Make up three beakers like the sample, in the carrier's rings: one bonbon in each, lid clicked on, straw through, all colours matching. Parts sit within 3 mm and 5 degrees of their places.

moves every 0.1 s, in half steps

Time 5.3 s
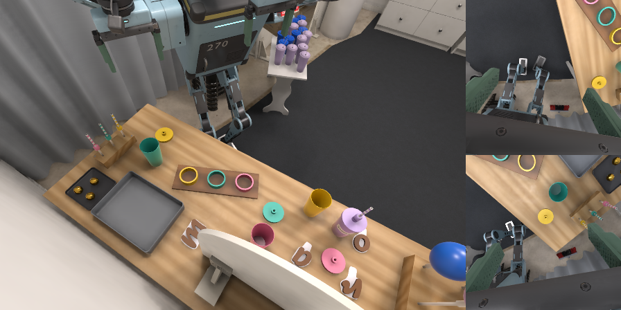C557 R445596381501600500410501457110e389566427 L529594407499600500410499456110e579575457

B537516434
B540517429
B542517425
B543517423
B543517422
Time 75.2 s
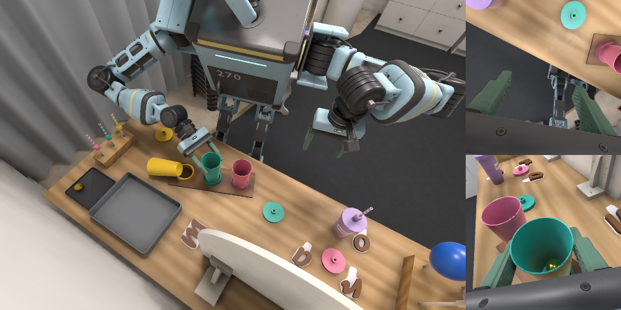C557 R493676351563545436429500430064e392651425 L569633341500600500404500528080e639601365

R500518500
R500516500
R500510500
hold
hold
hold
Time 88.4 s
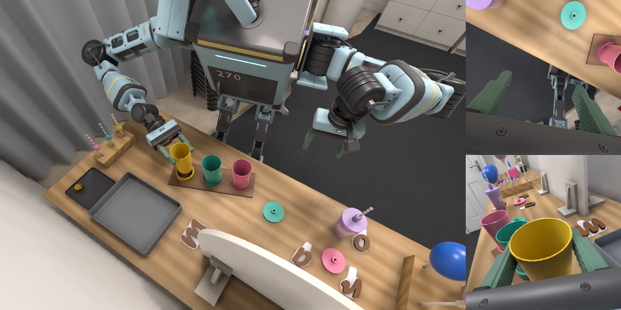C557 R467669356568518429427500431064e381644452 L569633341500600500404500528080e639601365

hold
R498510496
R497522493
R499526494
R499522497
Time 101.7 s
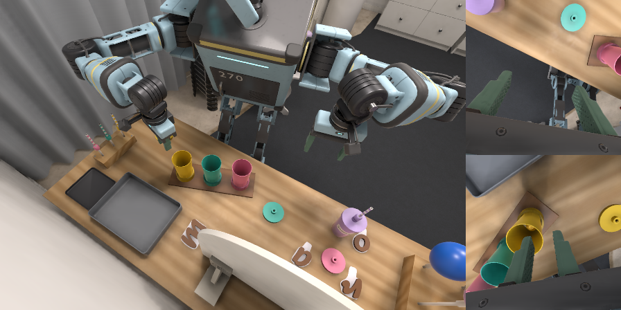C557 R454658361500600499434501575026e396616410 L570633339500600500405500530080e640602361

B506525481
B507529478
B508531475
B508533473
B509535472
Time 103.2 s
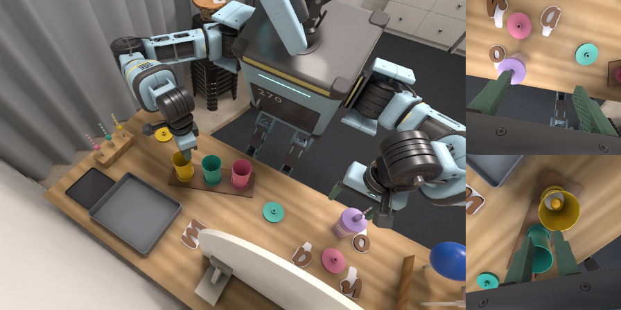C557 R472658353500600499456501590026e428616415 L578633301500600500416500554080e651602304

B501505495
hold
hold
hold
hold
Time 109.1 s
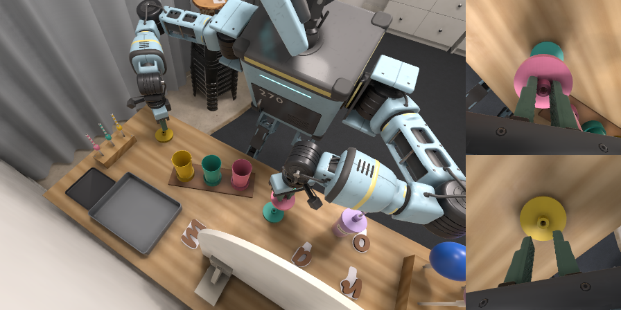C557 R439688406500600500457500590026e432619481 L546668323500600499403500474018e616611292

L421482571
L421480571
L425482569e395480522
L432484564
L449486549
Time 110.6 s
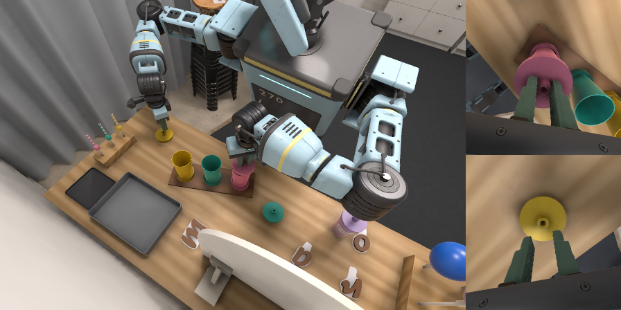C557 R439689406500600500457500590026e432619481 L517666349500600500403500474018e577608300

L492524505
L497518501
L500514500
L500512500
hold
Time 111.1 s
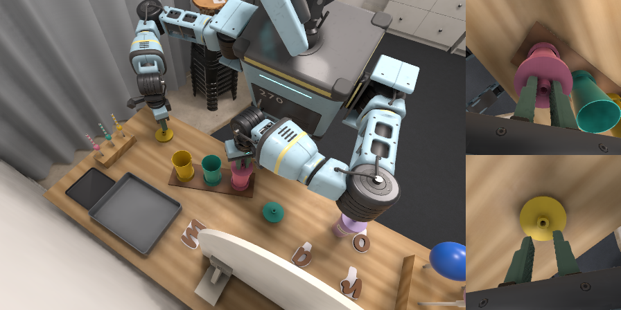C557 R439689406500600500457500590026e432619481 L517671350500600500403500474018e576611300

L500502500
hold
hold
hold
hold
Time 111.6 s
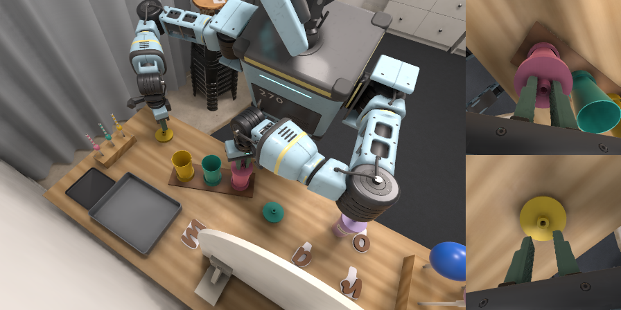C557 R439689406500600500457500590026e432619481 L517671350500600500403500474018e576611300

hold
hold
L500510500
L500520500
L500522500
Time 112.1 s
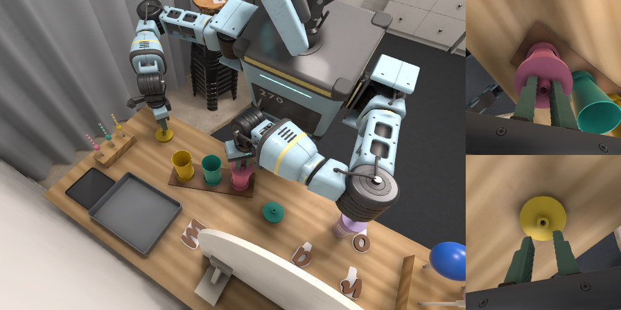C557 R439688406500600500457500590026e432619481 L516672350499600500403499474018e576612300

L501526498
L501526498
hold
hold
hold
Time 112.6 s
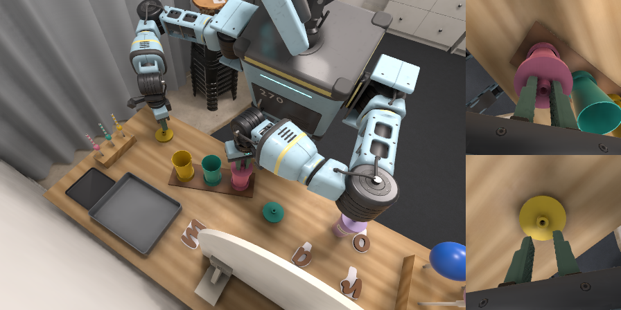C557 R439689406500600500457500590026e432619481 L517672350500600500403499475018e576612300

hold
hold
L501512498
L501502498500500500510
L500500500
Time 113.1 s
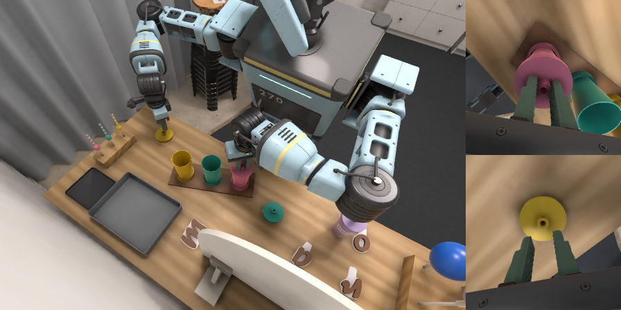C557 R439689406500600500457500590026e432620481 L517672349499600500403499474025e576612300

L500500500
hold
L500496500
L500480500
L501464498e501472503
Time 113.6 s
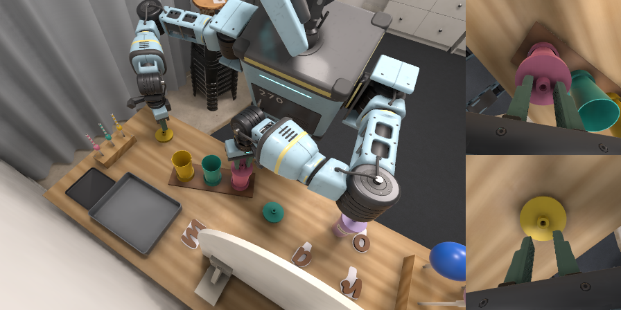C557 R439688406500600500457500590026e432619481 L517669350500600500403500474028e576611300

L510460492
L519466484
L536490468
L549516455
L559540447501500498500
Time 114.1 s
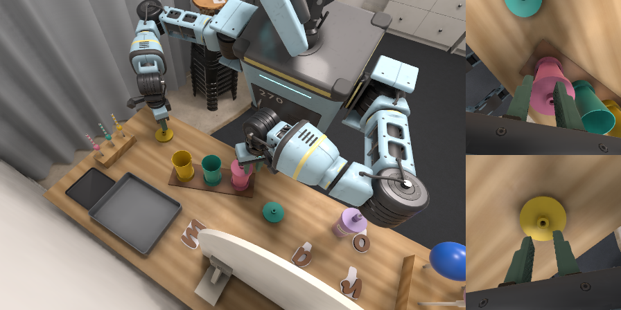C557 R439688406500600500457500590026e432620481 L524665343499600500403499475028e586608297

L562554444
L561562446
L557564448e576530488
L554564451e570526494
L548558457
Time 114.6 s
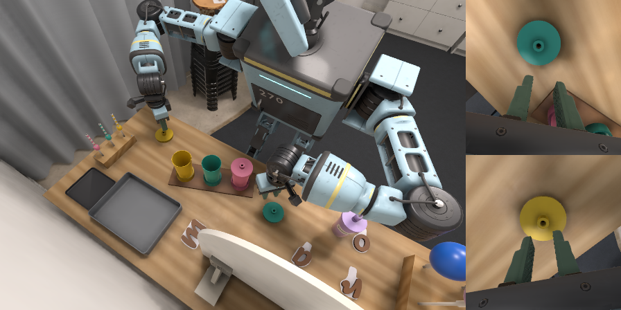C557 R439688406500600500457500590026e432620481 L541683327500600500403500475028e607617292

L536544468
L524530480
L511514490
hold
L500500500
hold
L501502498
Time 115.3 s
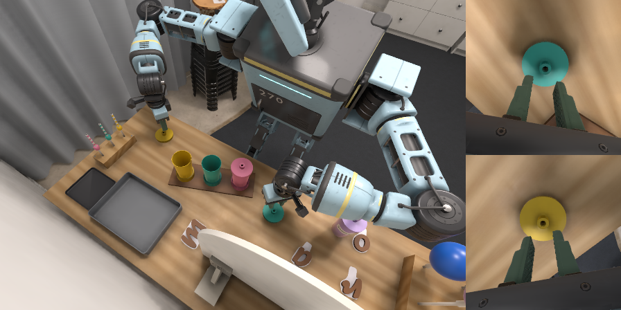C557 R439688406500600500457500590026e432620481 L546688323500600500403500475028e615621292

L501514494
L502528489
L502540489
L500546493
L499540497
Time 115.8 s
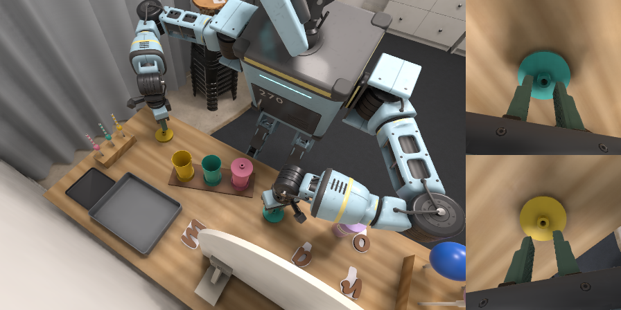C557 R439688406500600500457500590026e432620481 L546697321500600500403500474028e615625292

L500528500
L500514500
hold
hold
L500500500500500500487
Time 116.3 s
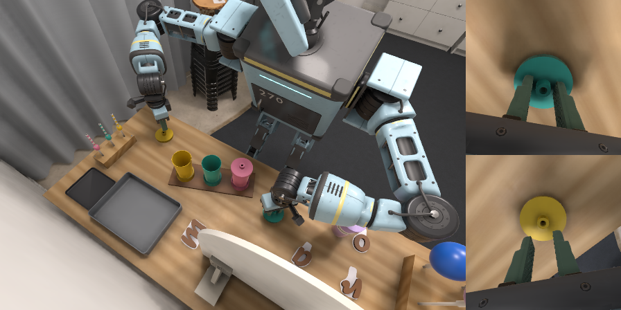C557 R439688406500600500457500590026e432620481 L546700321500600500403500474028e615627293

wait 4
L500500500500500500496
hold
hold
L500480500e498482499
L499458502
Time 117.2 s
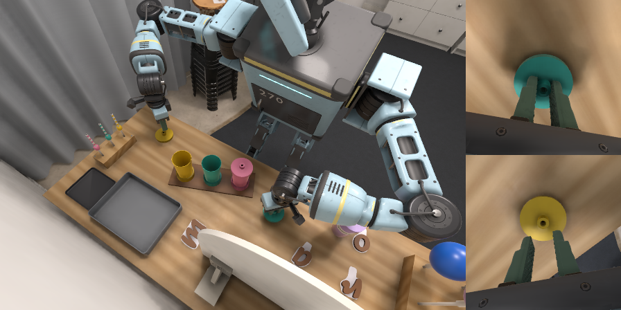C557 R439688406500600500457500590026e432619481 L546697321500600500403500474018e615626292

L493438503
L486426508
L471418517
L455414527e449452499
L446416530e434450504
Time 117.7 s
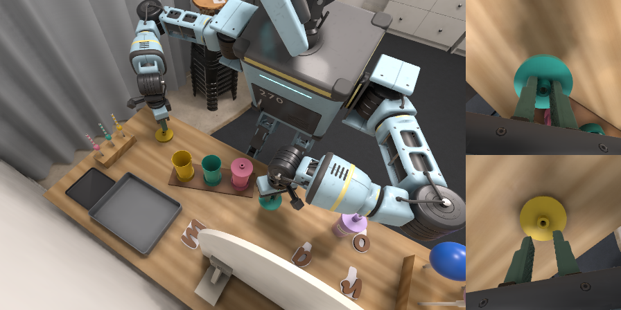C557 R439689406500600500457500590026e432620481 L540679325500600500403500474018e609615292

L440420533e432454507
L435428537
L428440540500500500500
L421454545
L413466550
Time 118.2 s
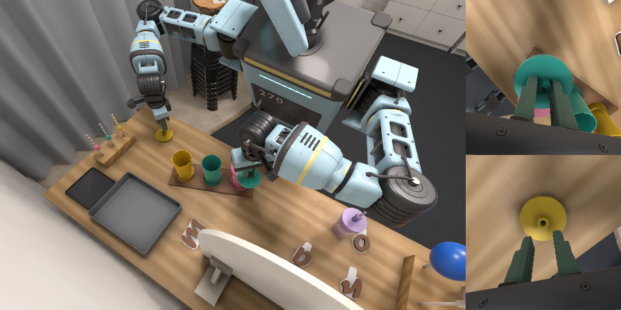C557 R439689406500600500457500590026e432620481 L519659337501600500403501474018e587605296

L410480550
L411494553e408488547
L415508551
L424516543
L449522530
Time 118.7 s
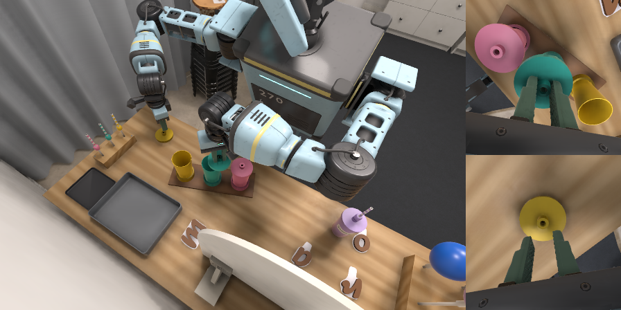C557 R439689406500600500457500590026e432620481 L498659349501600500403501475018e563604309

L472524515
L490516505
hold
hold
hold
L487514506
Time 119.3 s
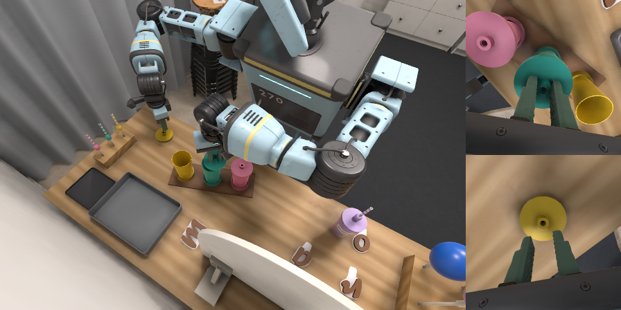C557 R439688406500600500457500590026e432620481 L494662351500600500403500475018e560606311

L478526512
L481530512
L491528504
L497524501
L500518500
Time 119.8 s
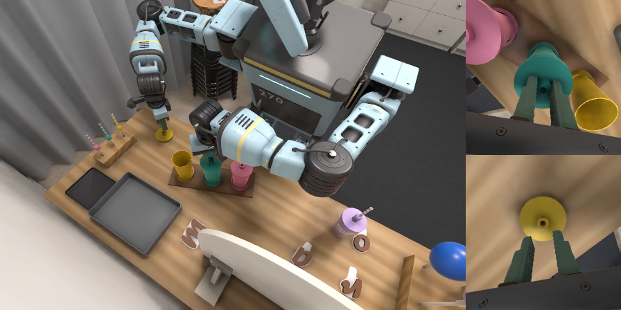C557 R439689406500600500457500590026e432620481 L491670353500600500403500474018e556611314

L500510500
hold
hold
hold
L500510500
L500518500
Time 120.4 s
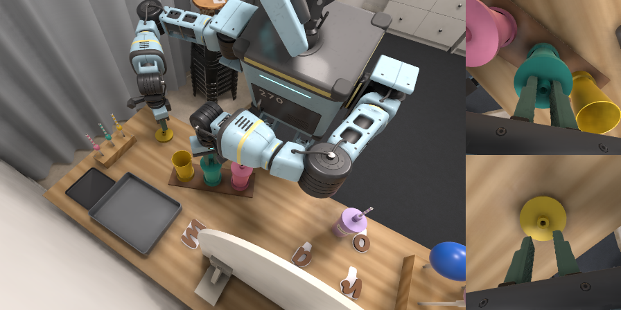C557 R439688406500600500457500590026e432620481 L490671353500600500403500475018e556612314

L502522501
L502528501
L501528498
hold
hold
R490514496 L500514500e499498502
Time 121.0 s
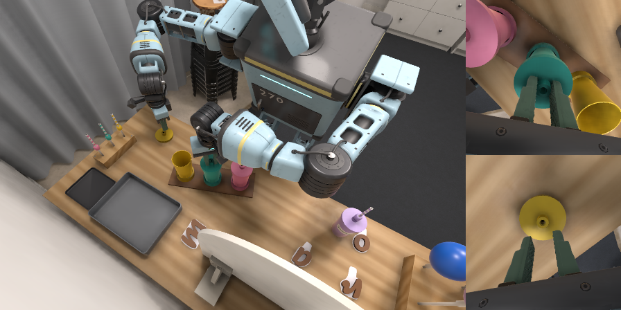C557 R439689406500600500457500590026e432620481 L491672353500600500403500474018e556612314

R485528493 L500502500499500497510
R487542494 L500500500
R494550499 L501498498
R498540499 L501486498
R500526500 L501470498
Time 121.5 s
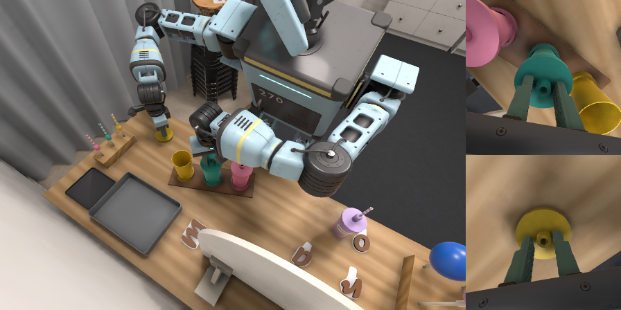C557 R437699405500600500457500590026e431622478 L491671353501600500403501475028e556610314

R500514500 L511460493
R500506500498500499489 L528458485
L548452471
L564446462
L574442456e573466458
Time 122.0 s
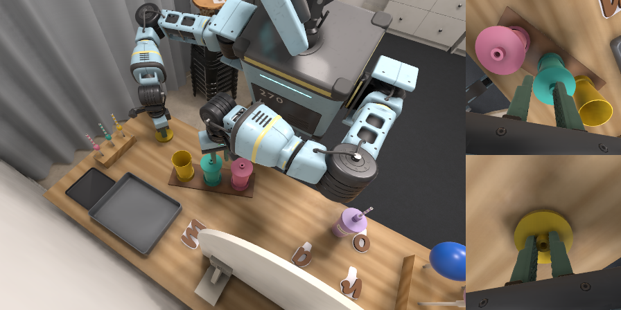C557 R437701405501600500457500590016e431622478 L498659349501600500403500475028e566604307

L576444453e578466461
L578446454e583470464
L578446454
L578446454
L579448452
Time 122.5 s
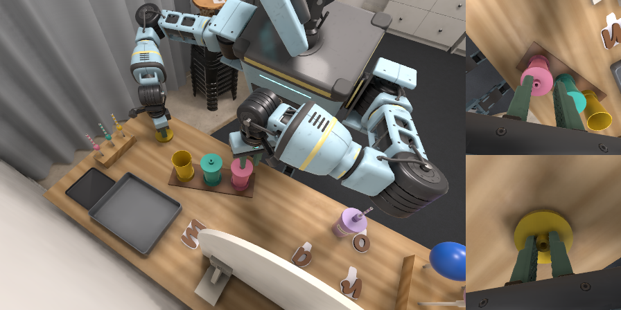C557 R437701405501600500457500590017e431622478 L522642335500600500403500474028e589596298

L579448452
L579448452
L579450452
L579450452e589484501
L575452455e590470511
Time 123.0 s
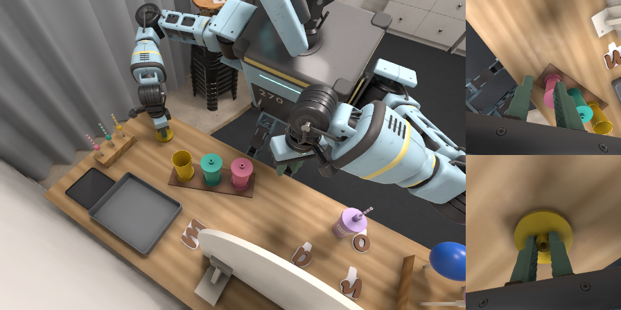C557 R437701405501600500457500590017e431622478 L544628322500600500403500475028e613593295

L567456459e580474514
L551468470e562480514
L534478479e538480514
L516488489e521488508
Le508496502
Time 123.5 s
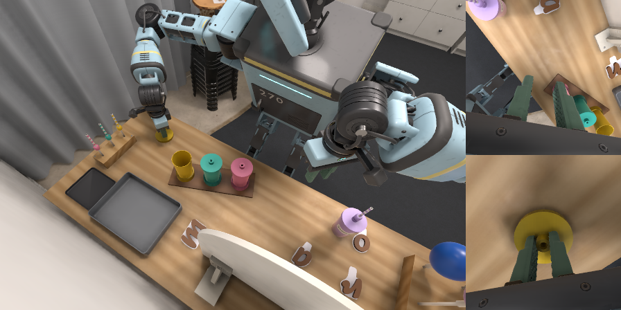C557 R437701405501600500457500590017e431622478 L556620314500600500403500475028e628587299

hold
hold
hold
hold
L497502501
hold
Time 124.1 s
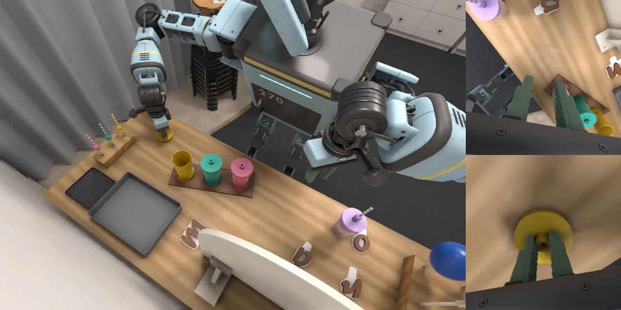C557 R437701405501600500457500590017e431622478 L556621314501600499403501475028e628587299

hold
hold
R500480500
R502454497
R506428487
R513412475
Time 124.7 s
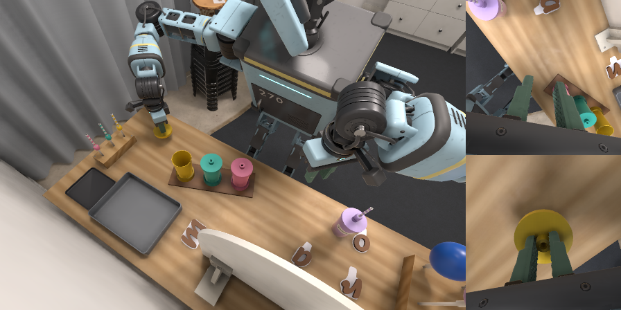C557 R438689403500600499457501590017e431621479 L556621314501600499403501475028e628587299

R525410459502500501500
R535416444e476496440
R542430427e471494417
R546442418500500500500
R551456414
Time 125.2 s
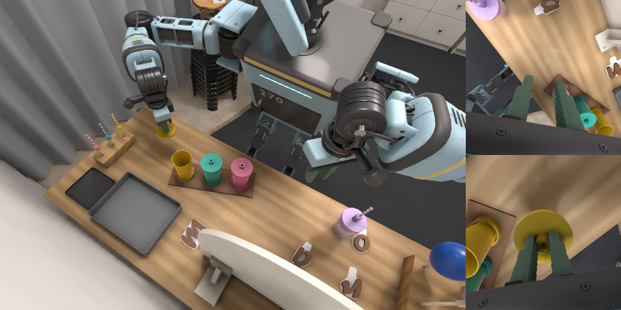C557 R448669385500600500456500590017e425619461 L556621314501600499403501475028e628587299

R552466412 L500500500
R553472410
R549480417
R539488437e507492424
R525492459
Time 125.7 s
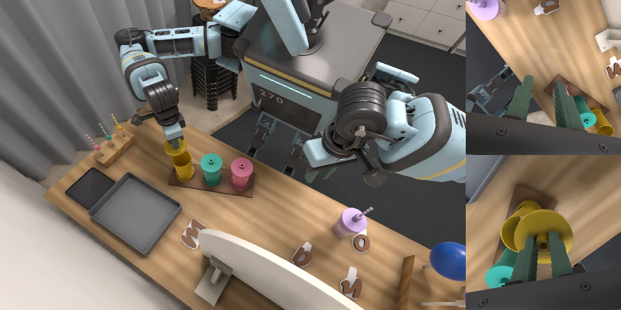C557 R461663364500600500457500590017e424619432 L556620314501600499403501475028e628587299

R512496481
R503502495
hold
hold
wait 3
R499500502
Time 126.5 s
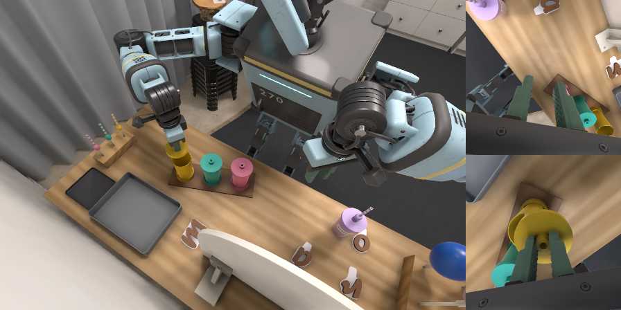C557 R461663363500600500456500590017e425618430 L556621314501600499403501475028e628587299

hold
hold
hold
R507506488
R514512478
R515522476
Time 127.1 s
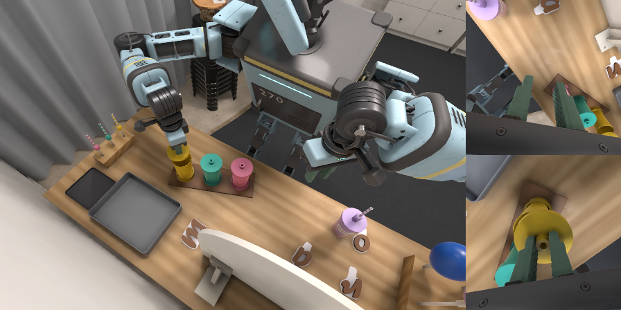C557 R463665360500600500456500590017e425619427 L556621314501600499403501475028e628587299

R513526480
R507522488
R503518495
R500516500
R502514501
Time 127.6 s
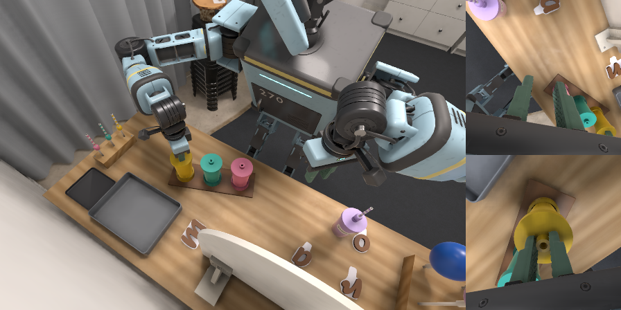C557 R465670358500600500457500590017e426622424 L556621314501600499403501475028e628587299

hold
R500502500
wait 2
R500510500
R500520500
R500522500
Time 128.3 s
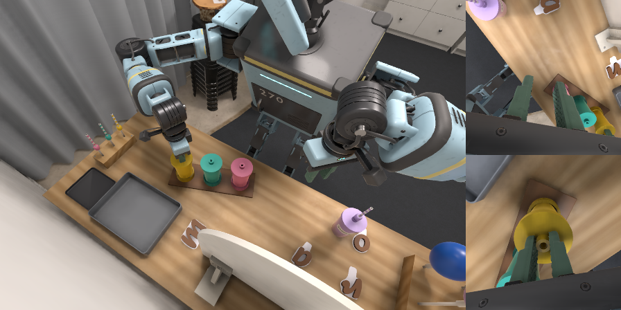C557 R465672358500600500457500590017e426623424 L556620314501600499403500475028e628587299

R499526502500500500500
R500526500
hold
hold
R499514502
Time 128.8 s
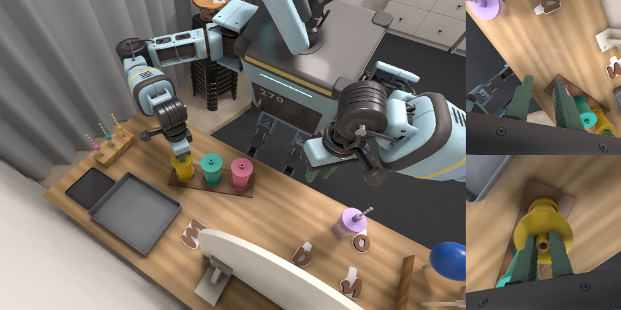C557 R465672358500600500457500590017e426623424 L556621315501600499403500475028e628587299

R499502502501500498511
R500500500
R500500500
R500500500
R500498500
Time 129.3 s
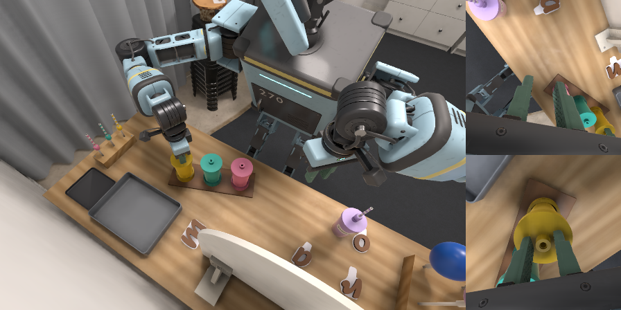C557 R465672358500600500457500590028e426623424 L556620314501600499403500475028e628587299

R500484500
R497470501
R482468503
R461472506
R433476513
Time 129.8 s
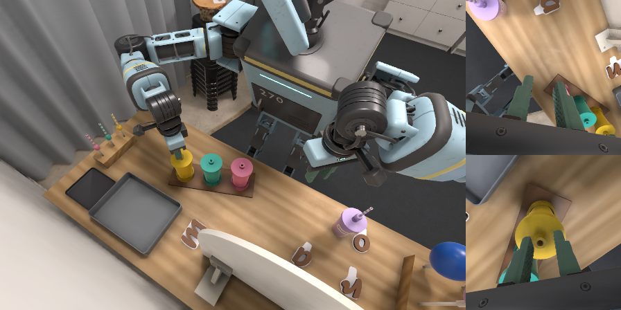C557 R461665358500600500456500590028e426620426 L556621314501600499403500475028e628587299

R410478517
R399482520e491484553
R393484521501500503500
R393486521
R394488519
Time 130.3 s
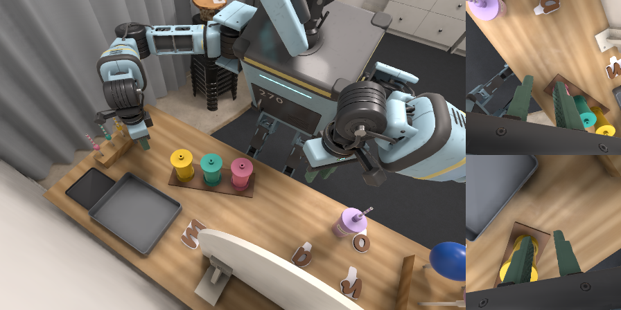C557 R433660364500600500456500590028e424617439 L556620314501600499403500475028e628587299

R394490519
R393490521
R393492521
R393492521
R399492520
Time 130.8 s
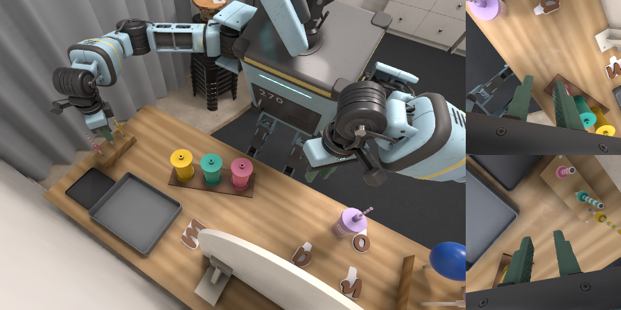C557 R404658370500600500457500590028e423617443 L556621314501600499403500475028e628587299

R410494517
R430496511
R454496507
R477498502
hold
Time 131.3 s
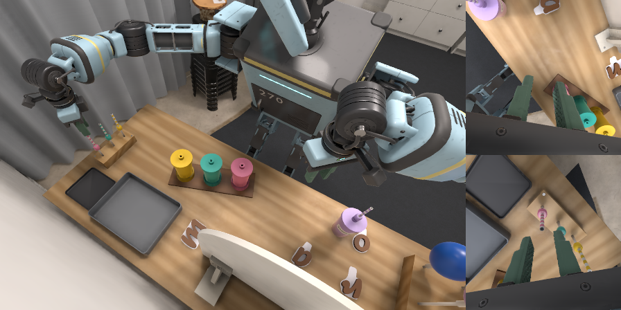C557 R387656373500600499456501590028e424616440 L556621314501600499403501475028e628587299

hold
hold
hold
R495518497e499496494
R490536494e499506490
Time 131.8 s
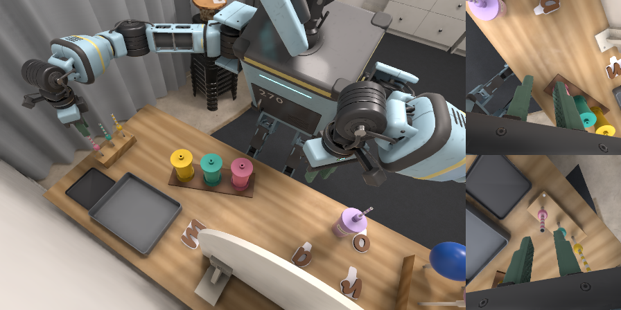C557 R387658373500600500456500590028e424615440 L556621314501600499403501475028e628587299

R493558496e499518497
R498574499500500500500
R500576500
R500568500
R500552500500500500500
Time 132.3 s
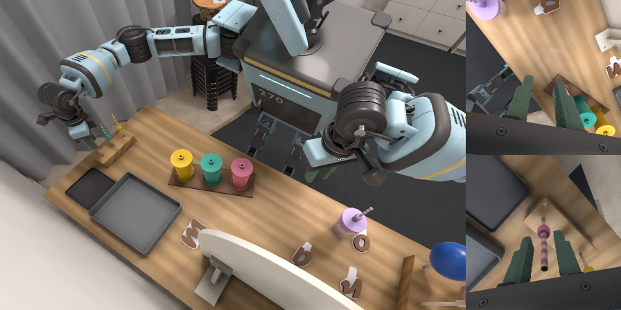C557 R386674372500600500457500590028e424622440 L556621314501600499403501475028e628587299

R500534500
R500516500
hold
hold
R500500500500500500489
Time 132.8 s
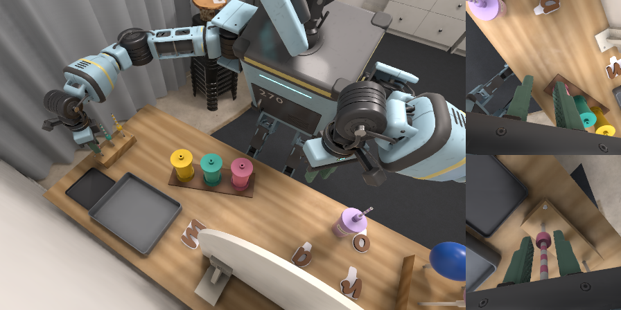C557 R386681373500600500457500590028e424623440 L556621314501600499403501475028e628587299

hold
hold
R500500500500500500497
R500500500500500500497
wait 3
R500480500
R500460500
R500448500
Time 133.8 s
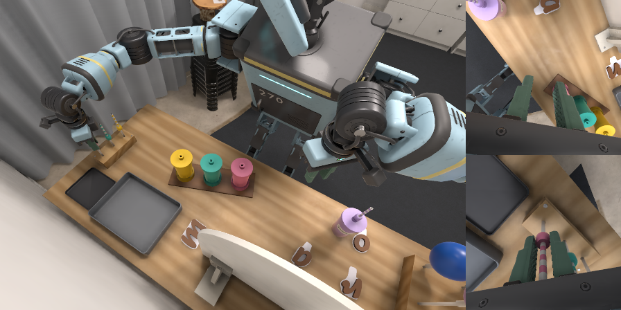C557 R386676372500600500457500590018e424622440 L556621314501600500403501475028e628587299

R506444499
R524440496
R546440493
R567442490
R584442486
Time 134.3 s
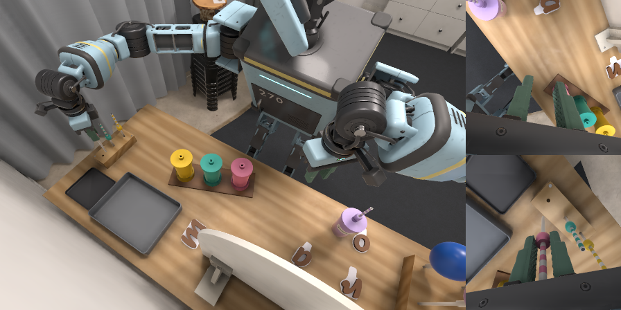C557 R393662371500600500457500590018e423617442 L556621314501600500403501475028e628587299

R591446486
R594450485
R595454483e501480491
R598458483
R599462484
